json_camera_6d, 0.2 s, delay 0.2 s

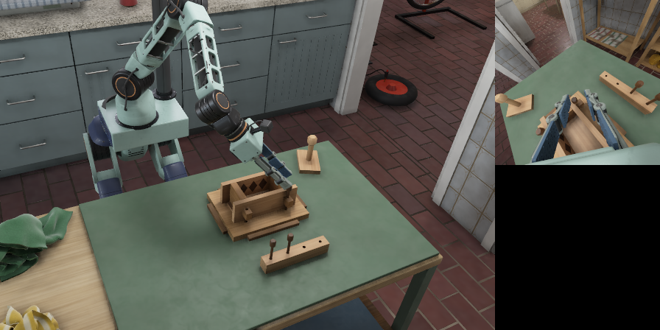R 98 31 1326, 65 62 44, -7 62 -78, 36. Base. Camera 1017, 6 -77 -63
{"arm": {"position": [0.098, 0.031, 1.326], "rotation": [0.755, -0.478, -0.449, -0.067, 0.624, -0.778], "gripper": 0.036}, "base": [0.000, 0.000, 0.000]}

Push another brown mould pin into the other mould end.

{"arm": {"position": [0.093, 0.084, 1.252], "rotation": [0.757, -0.476, -0.448, -0.067, 0.626, -0.777], "gripper": 0.036}, "base": [0.000, 0.000, 0.000]}
